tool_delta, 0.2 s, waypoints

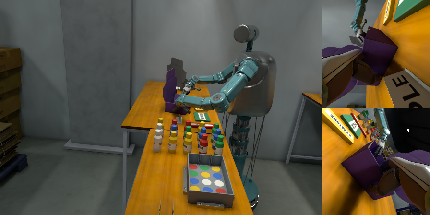R 207 618 1920, -43 88 -19, -31 -34 -89, 33, tips 15 24 124, 21 72 125, 4 71 125. L 129 637 1697, -46 81 37, -30 25 -92, 6, tips 14 -37 123, 21 -57 124, 5 -59 125. Base. Camera 658, 2 34 94, 100 -6 0

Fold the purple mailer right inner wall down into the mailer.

R503497508506504498487t502509499i500494499m500497500 L505502508500498501494t501494498i500502499m499502499 B500500500
